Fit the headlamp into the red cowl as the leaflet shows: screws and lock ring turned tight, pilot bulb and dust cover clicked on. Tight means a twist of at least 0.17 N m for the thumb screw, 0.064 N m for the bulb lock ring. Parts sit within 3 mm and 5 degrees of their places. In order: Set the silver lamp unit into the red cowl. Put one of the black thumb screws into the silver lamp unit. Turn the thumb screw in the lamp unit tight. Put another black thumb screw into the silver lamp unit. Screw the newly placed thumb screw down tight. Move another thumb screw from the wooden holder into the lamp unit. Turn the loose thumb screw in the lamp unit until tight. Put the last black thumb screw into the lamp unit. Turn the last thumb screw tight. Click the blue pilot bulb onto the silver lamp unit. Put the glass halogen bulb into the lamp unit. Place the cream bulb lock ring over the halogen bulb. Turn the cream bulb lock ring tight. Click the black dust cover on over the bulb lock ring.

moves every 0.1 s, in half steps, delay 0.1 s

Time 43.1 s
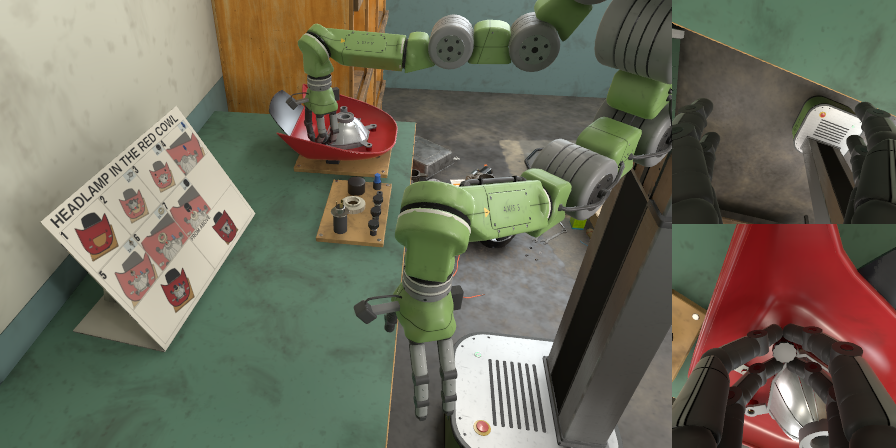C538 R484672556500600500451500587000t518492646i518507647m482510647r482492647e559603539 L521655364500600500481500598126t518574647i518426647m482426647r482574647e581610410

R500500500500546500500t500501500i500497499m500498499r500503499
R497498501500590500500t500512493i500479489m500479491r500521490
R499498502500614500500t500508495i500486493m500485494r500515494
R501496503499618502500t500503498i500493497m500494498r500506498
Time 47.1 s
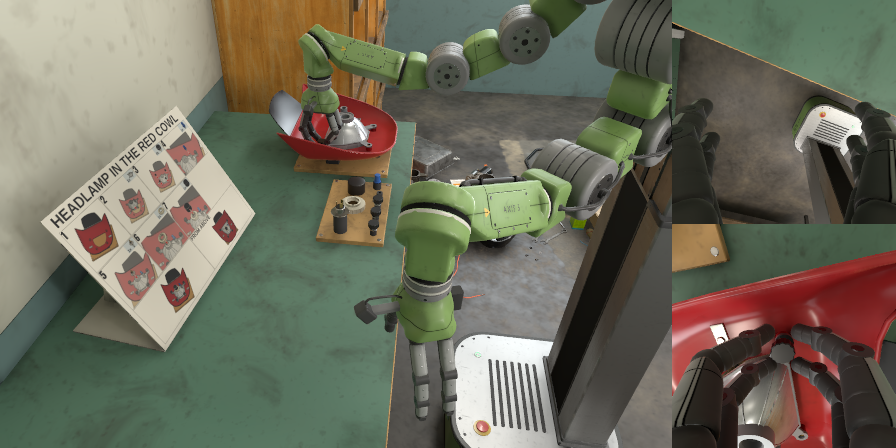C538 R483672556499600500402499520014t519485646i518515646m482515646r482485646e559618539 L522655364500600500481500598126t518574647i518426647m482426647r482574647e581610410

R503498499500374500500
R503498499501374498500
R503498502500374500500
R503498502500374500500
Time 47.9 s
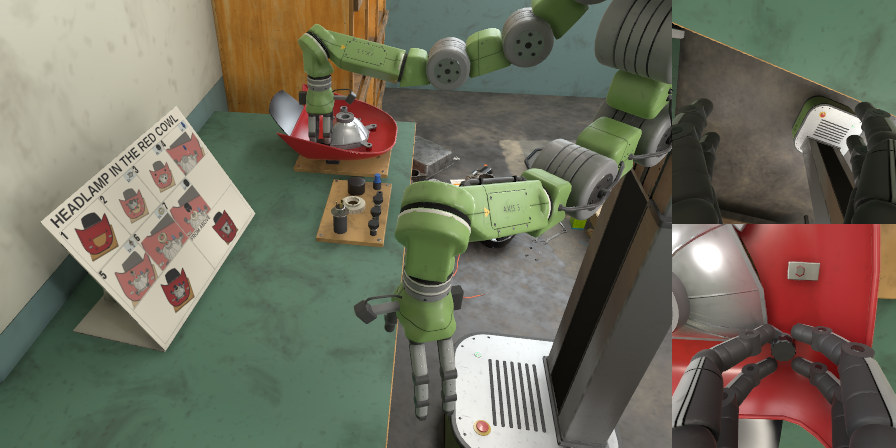C538 R484672556500600500502500400014t519485646i518515646m482515646r482485646e559615540 L521655364500600500481500598126t518574647i518426647m482426647r482574647e581610410

R502500501500376500500
R502498501500374500500
R502498501500374500500
R504498500500374500500
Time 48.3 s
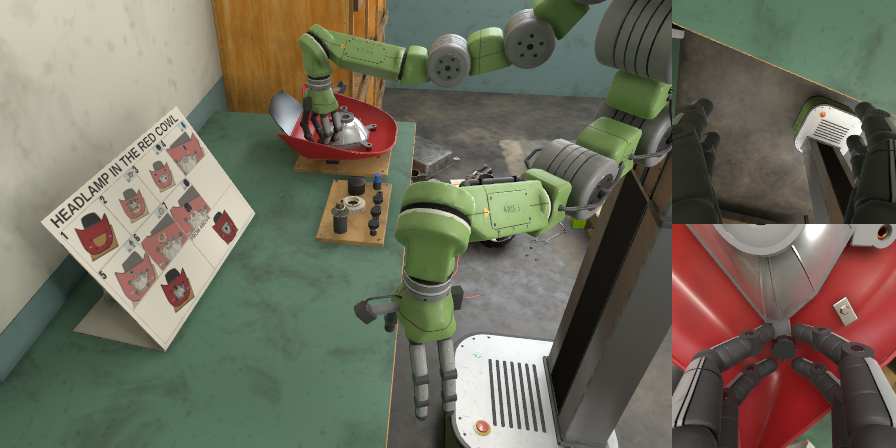C538 R484672556500600500579500439014t519485646i518515646m482515646r482485646e559613540 L521656364500600500481500598126t518574647i518426647m482426647r482574647e581610410

R504498500500374500500
R502498501499374502500
R502498501499374502500
R503500502500376500500
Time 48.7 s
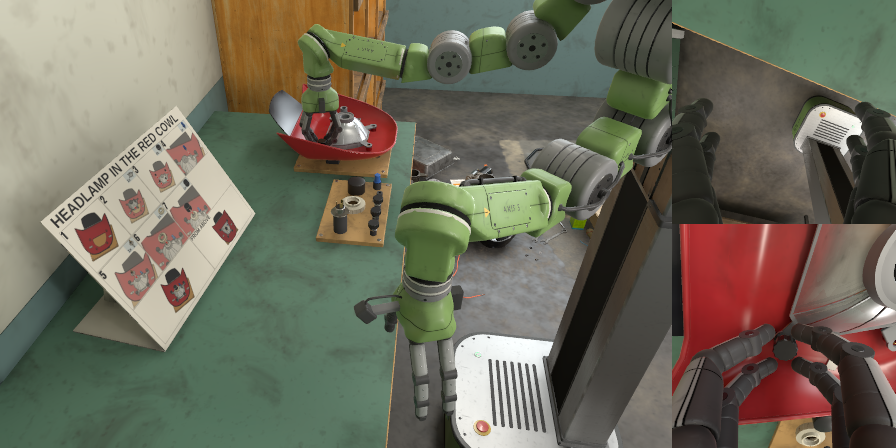C538 R484672556500600500597500524014t519485646i518515646m482515646r482485646e559611539 L521655364500600500481500598126t518574647i518426647m482426647r482574647e581610410

R503500502500374500500
R503498499500374500500
R502498501500374500500
R502498501500376500500t500502500i500498500m500498500r500502500
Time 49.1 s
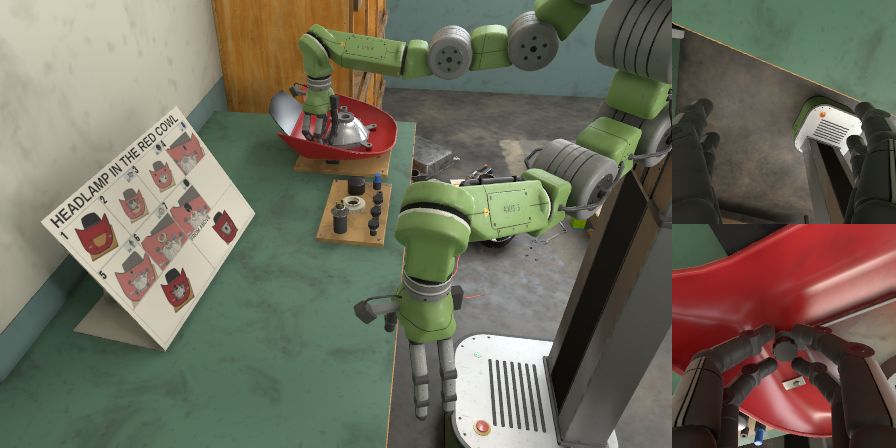C538 R484672556500600500542500591014t519485646i518515646m482515646r482485646e559608539 L521655364500600500481500598126t518574647i518426647m482426647r482574647e581610410

R502498501499374502500t500504500i500495500m500496500r500505500
R503498499499382502500
R504498500500424500500t500504500i500495500m500496500r500505500
R503498502500470500500t500504500i500495500m500496500r500505500e497482501 Le498502499
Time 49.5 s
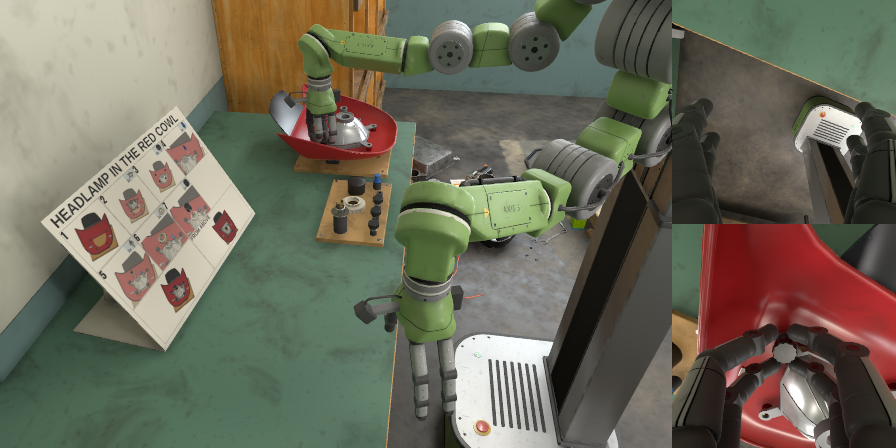C538 R484672556500600500460500592006t519488646i518511646m482512646r482489647e559606539 L521655364500600500481500598126t518574647i518426647m482426647r482574647e581610410

Rt500504500i500495500m500496500r500505500
Rt500504500i500495500m500495500r500505500
R503500499500508500500t500504500m500495500
R500498500500546500500t500505498i500492497m500493497r500508497
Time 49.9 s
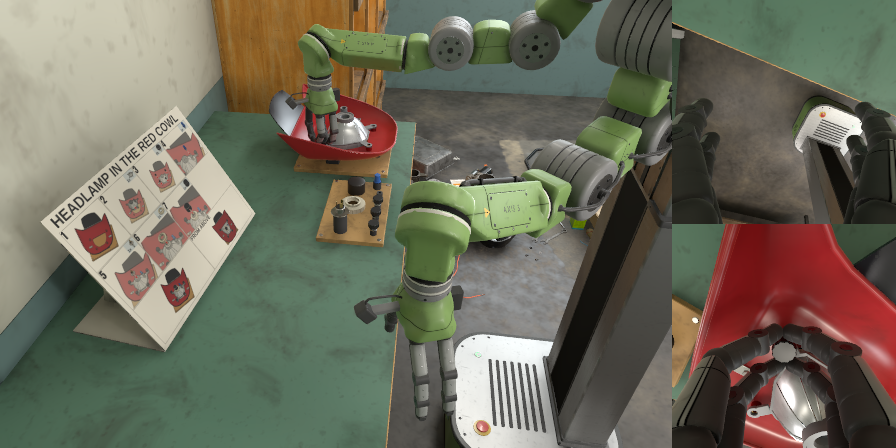C538 R484672556500600500455500589000t519492647i518506647m482508647r482493647e559603540 L521655364500600500481500598126t518574647i518426647m482426647r482574647e581610410

R497498501500590500500t499520489i500471482m500471483r500530482
R497500501500612500500t499516492i500476487m500477487r500524487
R499498502499616502500t500508496i500487494m500487494r500513494
R499496502501618503500t500523486i500466477m500466478r500533477
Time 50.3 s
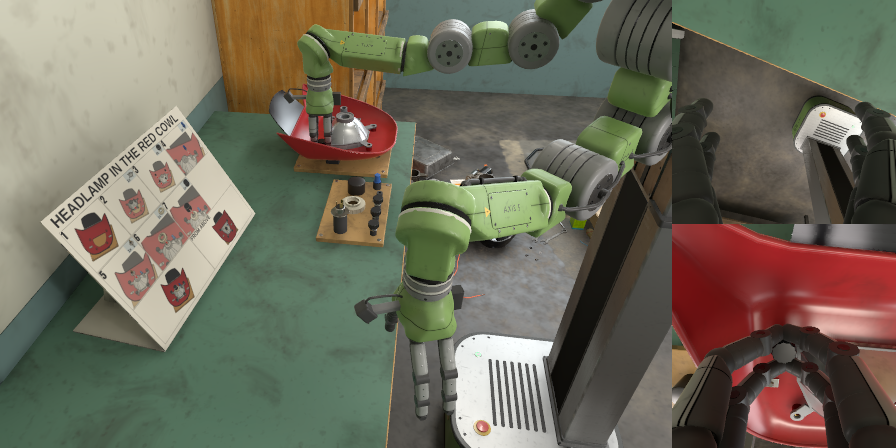C538 R484672556500600500515500599000t518494646i518504646m482507646r482496646e559605540 L522655364500600500481500598126t518574647i518426647m482426647r482574647e581610410

R499498502502618501500t500537470i500451451m500451452r500548451
R501498503500618500500t500542462i500447438m500447439r500552438
R501496503500618500500m500447440r500551439
R502496504500618500500t500540464m500447441r500551441
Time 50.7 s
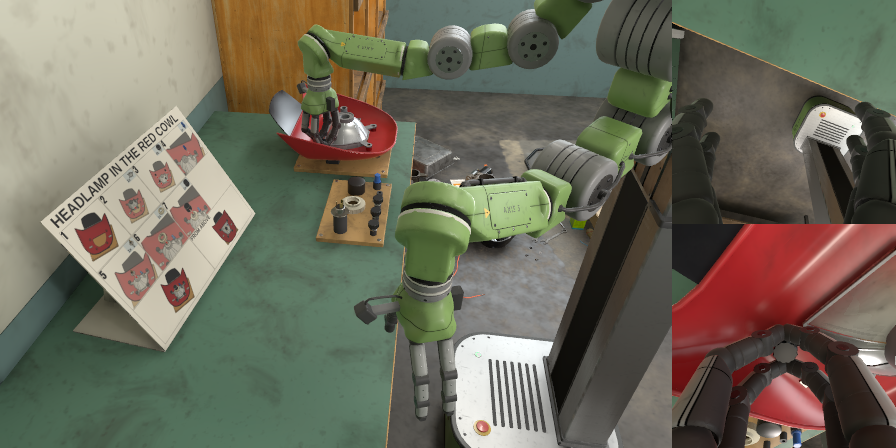C538 R484672556500600500583500555000t519496645i518504646m482506645r482498645e559609540 L521656364500600500481500598126t518574647i518426647m482426647r482574647e581610410

R502496504500618500500
R505498503500618500500
R505498503500618500500
R506498501500618500500
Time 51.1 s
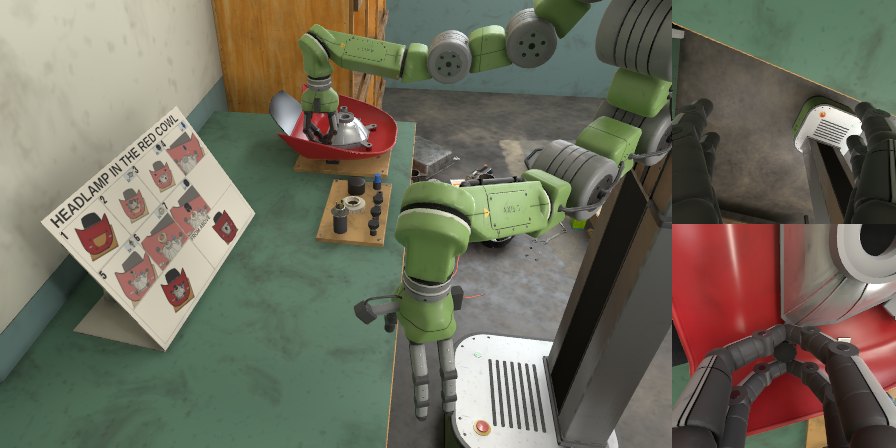C538 R484672557500600500597500475000t519496644i518505646m482506645r482498645e559611540 L521656364500600500481500598126t518574647i518426647m482426647r482574647e581610410

R504498500500616500500
R504498500500616500500
R504498500500618500500
R504498500500618500500
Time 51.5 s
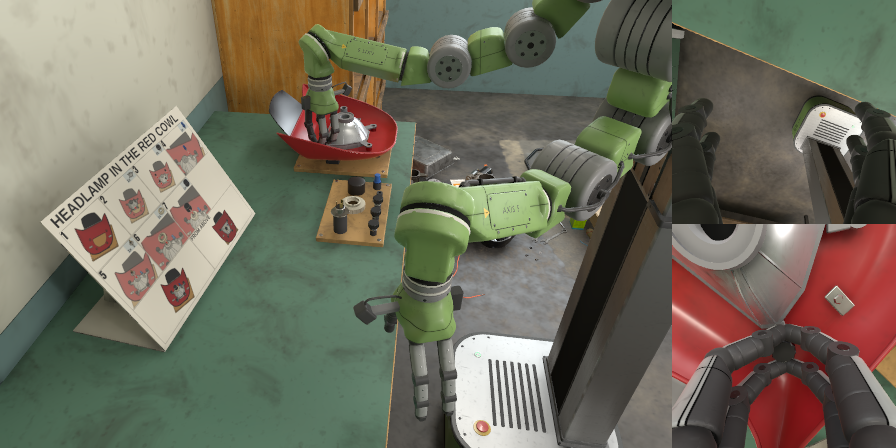C538 R484672556500600500546500411000t519497644i518505646m482506645r482498645e560614540 L521656364500600500481500598126t518574647i518426647m482426647r482574647e581610410

R504498500500616500500
R506498499500616500500
R504498498500618500500
R504498498500618500500
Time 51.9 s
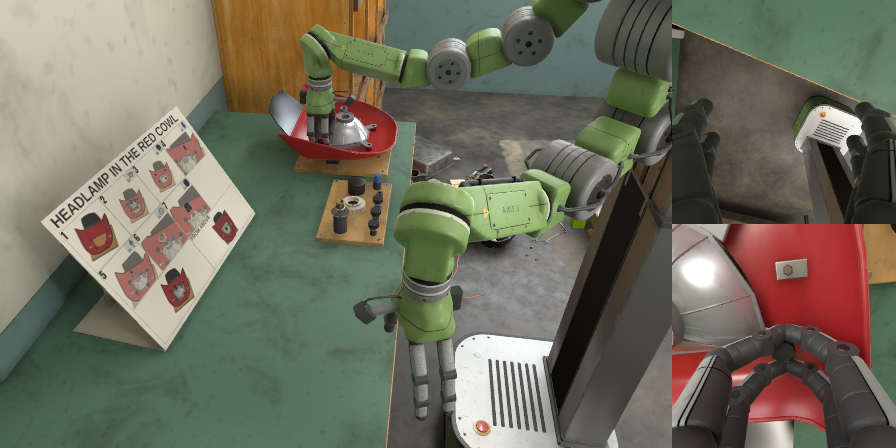C538 R484672556500600500466500406000t519497644i518505646m482506645r482498645e560615539 L521656364500600500481500598126t518574647i518426647m482426647r482574647e581610410

R504498498499618502500
R504498498499616502500
R504500498498616499500
R504500498498618499500
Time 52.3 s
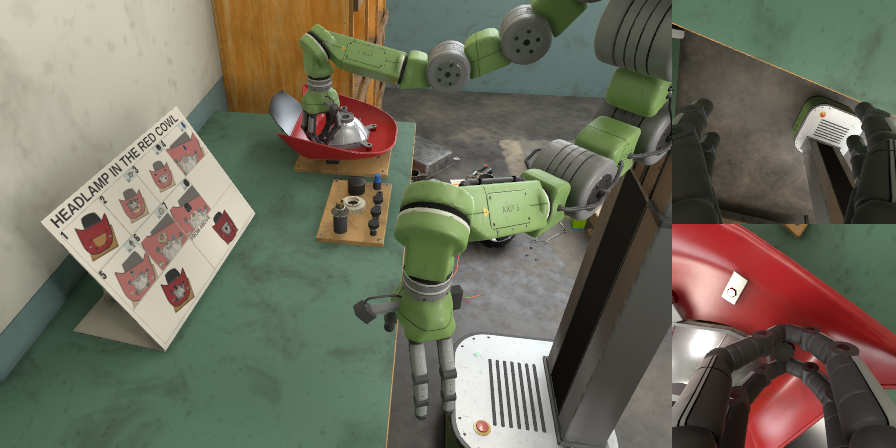C538 R484672556499600501407500462000t519497644i518505646m482506645r482498645e560617539 L521655364500600500481500598126t518574647i518426647m482426647r482574647e581610410

R502498497498618499500
R503498495500616500500
R502500497500608500500t499539466i500447440m500448443r500550443
R500498496499570502500t499530478i500455459m500455461r500542461
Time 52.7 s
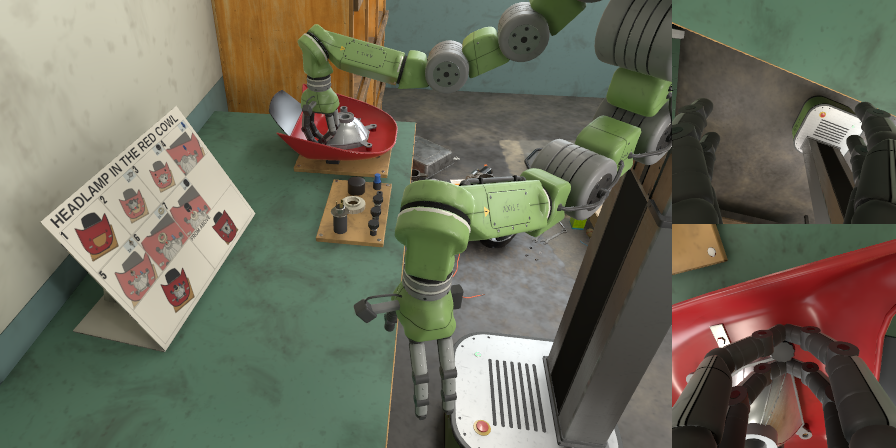C538 R484672557500600501410500543000t519497644i518505646m482506645r482498645e559617540 L521655364500600500481500598126t518574647i518426647m482426647r482574647e581610410

R501498494499528502500t499508494i500482487m500481488r500516489
Rt500491502i500507500m500506501r500491501
R501500494500500500500t500489502i500510500m500509501r500488501
Ri500510502r500489502
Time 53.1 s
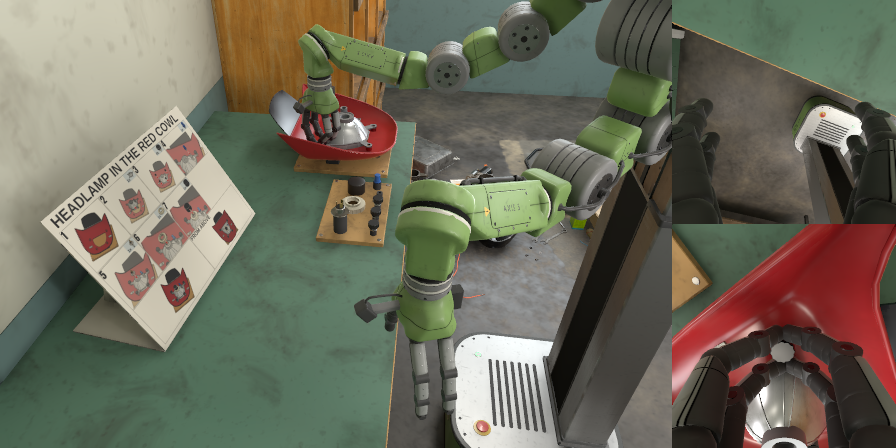C538 R484672556500600500421500562000t518492645i518506645m482508645r482495645e559617539 L522655364500600500481500598126t518574647i518426647m482426647r482574647e581610410

Rt500495501r500490502
Rr500494501
R502498501500490500500r500498500
R505498503500450500500
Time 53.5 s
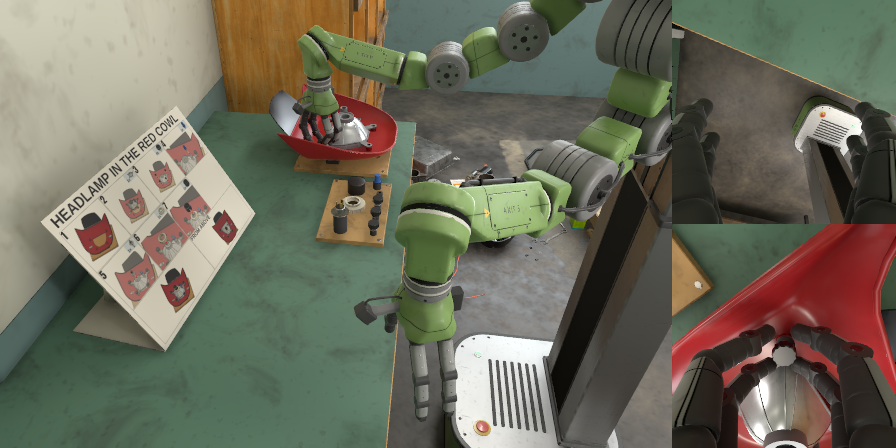C538 R483672555500600500421500561014t518485646i518514647m482515647r482484647e559617539 L521656364500600500481500598126t518574647i518426647m482426647r482574647e581610410

R506498506500404500500r500501500
R507500504500380500500r500501500
R503498502500376500500
R504498500500374500500r500501500
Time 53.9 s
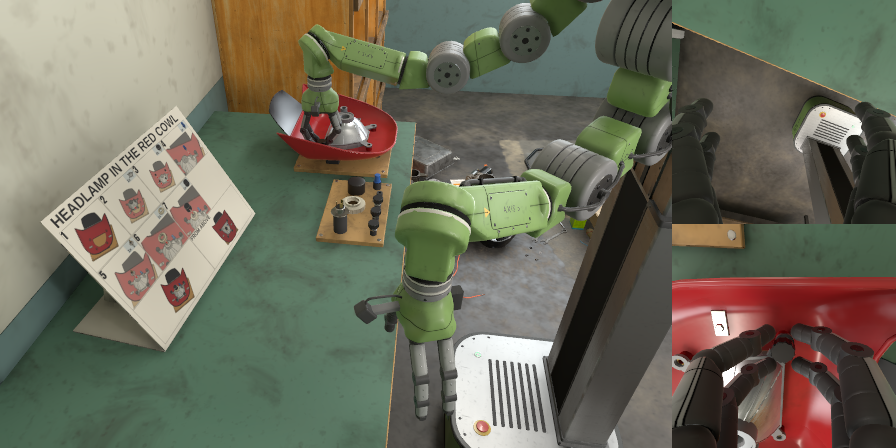C538 R484672556500600500400500499014t518485646i518515647m482515647r482484647e559617539 L521655364500600500481500598126t518574647i518426647m482426647r482574647e581610410

R502498501500374500500
R502500501500374500500
R502498501500374500500
R504498500500374500500
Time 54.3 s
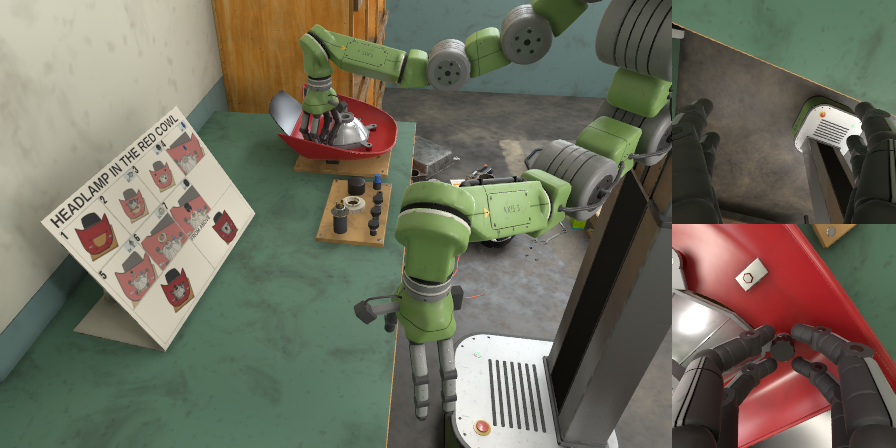C538 R484672556500600500438500421014t518485646i518515647m482515647r482485647e559616540 L521656364500600500481500598126t518574647i518426647m482426647r482574647e581610410

R504498500500374500500
R502498501500374500500
R502498501502374501500
R503500499502376501500
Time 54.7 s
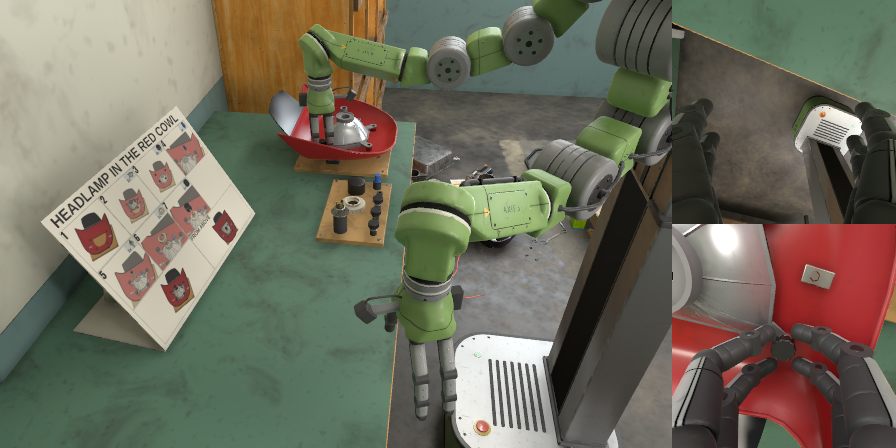C538 R484672556500600500523500403014t518485646i518515647m482515647r482485647e559615540 L521655364500600500481500598126t518574647i518426647m482426647r482574647e581610410

R503500499500374500500
R502498501500374500500
R503498502500376500500
R504498500500374500500
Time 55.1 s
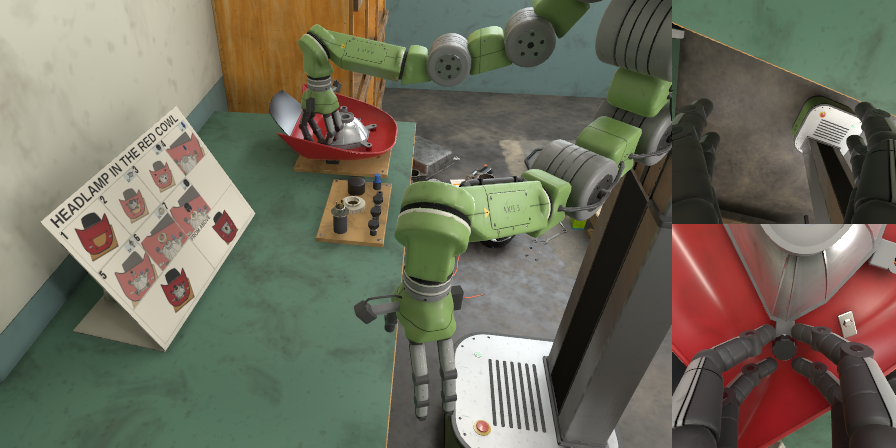C538 R484672556500600500590500457014t518485646i518515647m482515647r482485647e559613540 L521655364500600500481500598126t518574647i518426647m482426647r482574647e581610410

R502498501500374500500
R502498501502374501500
R502498501501376503500
R504498500500376500500
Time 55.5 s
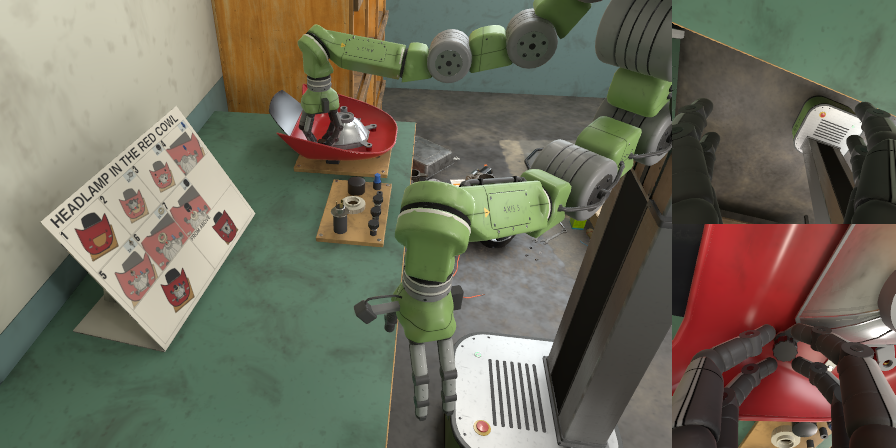C538 R484672556500600500590500544014t518485646i518515647m482515647r482485647e559611539 L521655364500600500481500598126t518574647i518426647m482426647r482574647e581610410

R504498500500374500500
R502498501500374500500
R502500501500374500500t500502500i500497500m500497500r500503500
R502498501500374500500t500504500i500494500m500495500r500505500
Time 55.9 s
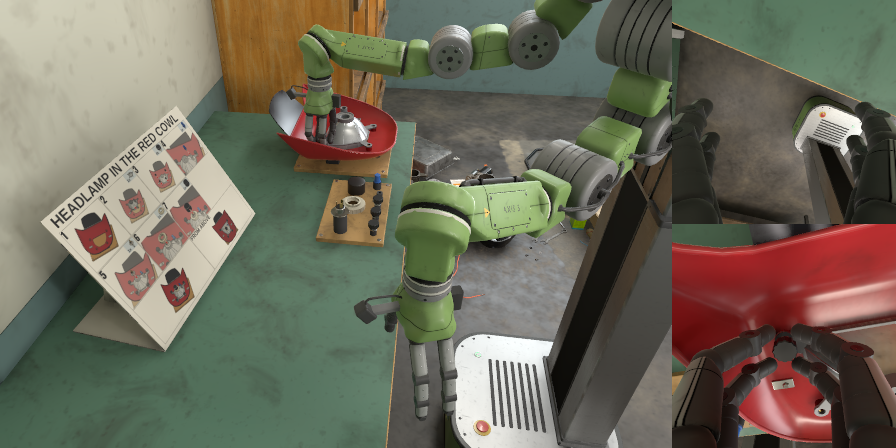C538 R484672556500600500522500598014t518485646i518515647m482515647r482485647e559608539 L521655364500600500481500598126t518574647i518426647m482426647r482574647e581610410

R502498501500382500500t500504500m500495500
R503498502500424500500t500504500i500494500m500495500r500505500
Rt500504500i500494500m500495500r500505500
Rt500504500m500495500r500505500
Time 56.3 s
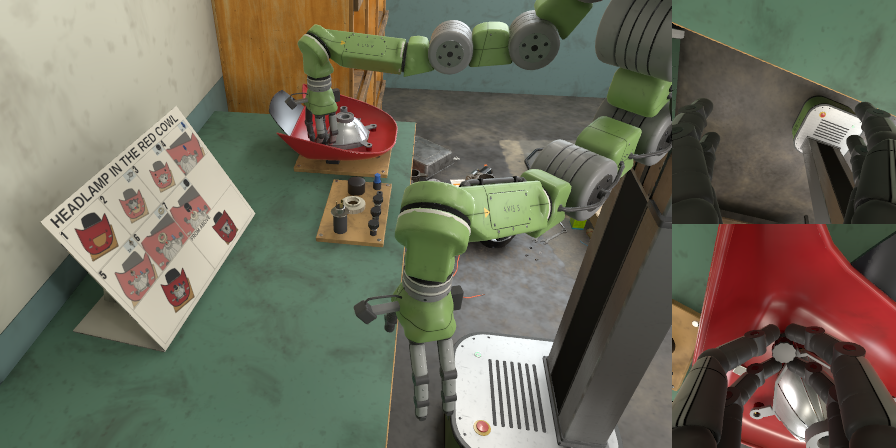C538 R484672556500600500456500590003t518490646i518508647m482510647r482490647e559605539 L521655364500600500481500598126t518574647i518426647m482426647r482574647e581610410

Rt500504501m500495500r500505500
R503498499500508500500t500505500
R500498500500546500500t500512494i500481490m500481491r500518491
R498500499499588502500t500525484i500464475m500463475r500536475
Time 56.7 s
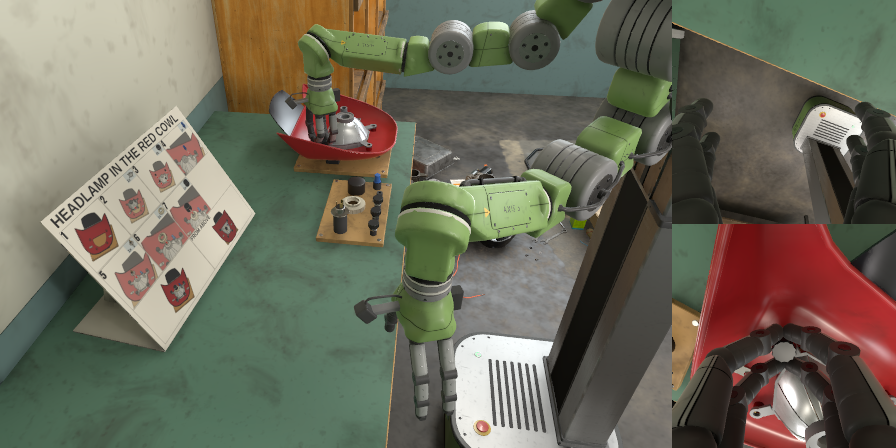C538 R484672556500600500461500592000t518493647i518507648m482507648r482493647e559605539 L521655364500600500481500598126t518574647i518426647m482426647r482574647e581610410

R497498501499612502500t500526483i500462472m500461472r500538473
R499498502500616500500t500533476i500454460m500453459r500545461
R499496502500618500500t500536472i500451453m500450452r500548454
R499496502500618500500t500538467i500448445m500448444r500551446
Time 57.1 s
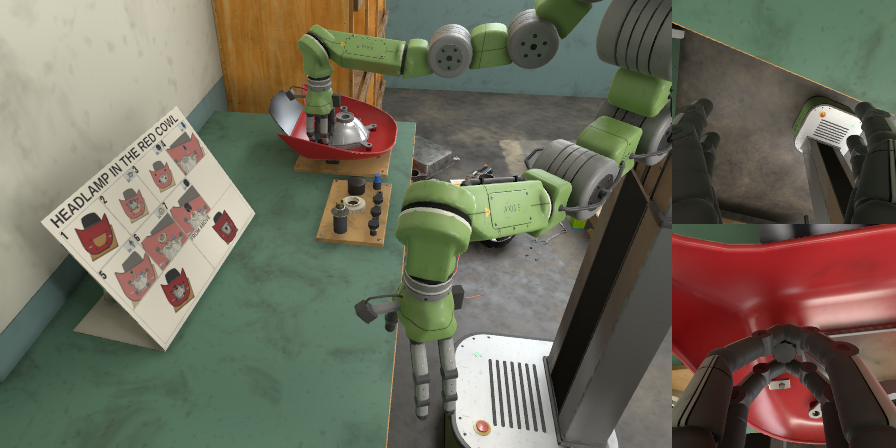C538 R484672556500600500536500593000t518496646i518505647m482505647r482496646e559608540 L522655364500600500481500598126t518574647i518426647m482426647r482574647e581610410

R501496503500618500500t500541463i500447438m500446437r500552440
R501496506502618501500
R502496504502618501500
R505496503502616501500
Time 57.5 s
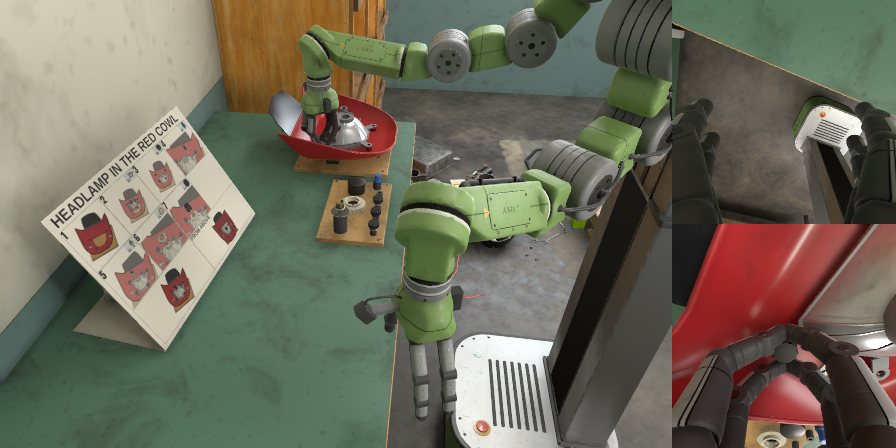C538 R484672556500600500594500535000t518497644i518505646m482505647r482497645e559610540 L521656364500600500481500598126t518574647i518426647m482426647r482574647e581610410

R505496503499616502500
R505498503499618502500
R504498500500618500500
R504496500500616500500t500539465
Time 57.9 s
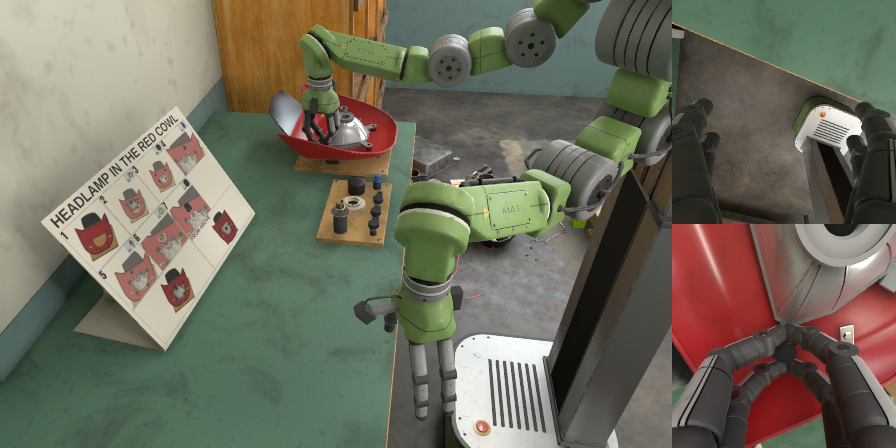C538 R484672557499600500589500454000t519497644i518505646m482505647r482497645e560613540 L521656364500600500481500598126t518574647i518426647m482426647r482574647e581610410

R506498499500616500500
R504498500500618500500
R504498500498618499500
R504500500498616499500
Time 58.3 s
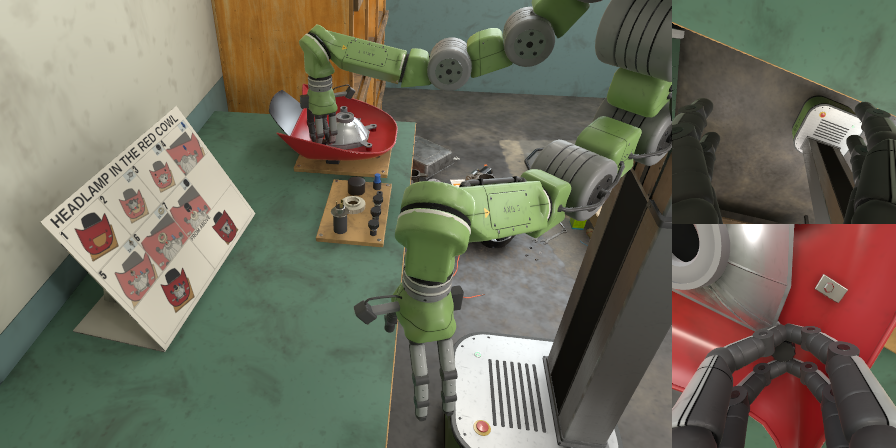C538 R484672556500600500526500403000t519497644i518505646m482505647r482497645e560615539 L521656364500600500481500598126t518574647i518426647m482426647r482574647e581610410

R506500499500616500500
R504498498500618500500
R504500498500618500500
R504500498500616500500
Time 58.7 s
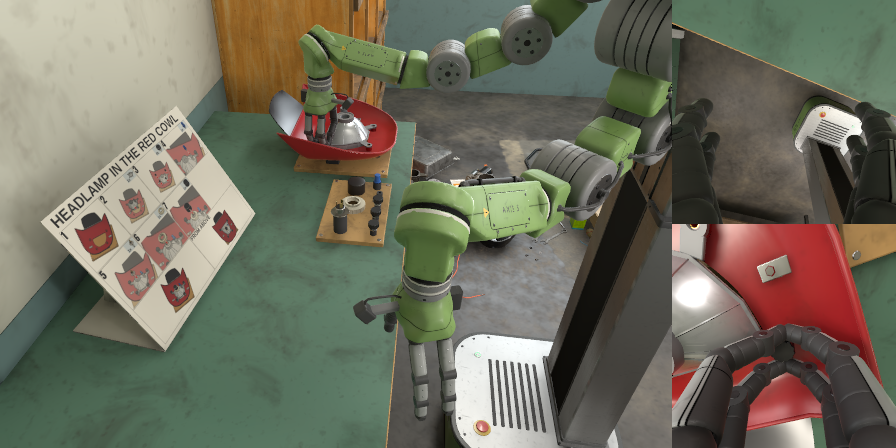C538 R484672556500600500446500416000t519497644i518505646m482505647r482497645e560616539 L521656364500600500481500598126t518574647i518426647m482426647r482574647e581610410

R504500498499616502500
R504500498497618501500
R504500498497618501500
R502500497498616499500
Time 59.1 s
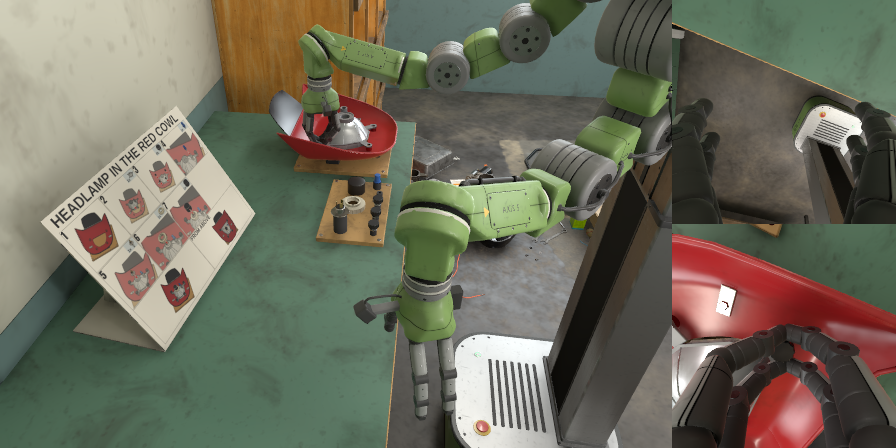C538 R483672556500600500401500484000t519497644i518505646m482505647r482497645e559617539 L521655364500600500481500598126t518574647i518426647m482426647r482574647e581610410

R502500497500616500500
R502500497500610500500i500446439m500446439r500551442
R503498495500572500500t500530477i500454458m500454458r500543461
Rt500508494i500481487m500481487r500516489
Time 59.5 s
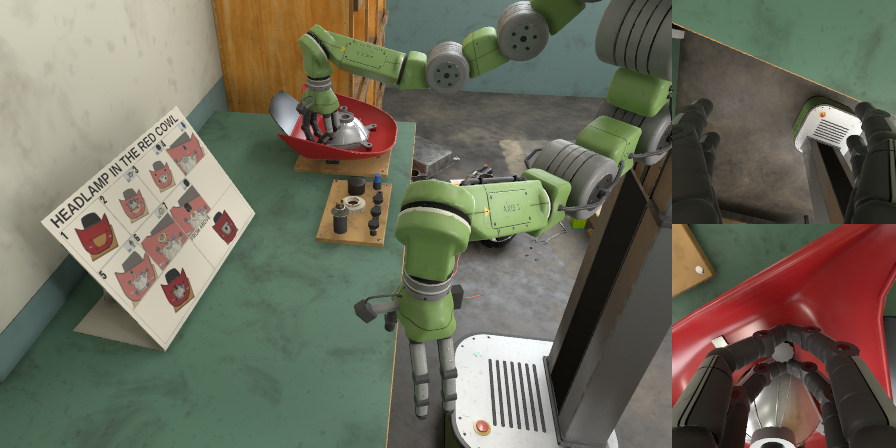C538 R483672557500600501419500558000t519497644i518505647m482506647r482497645e559617539 L522655364500600500481500598126t518574647i518426647m482426647r482574647e581610410

R501500494t500490502i500506499m500506499r500491501
Rt500489502i500510500m500509500r500488501
Rr500489502
Rr500490502
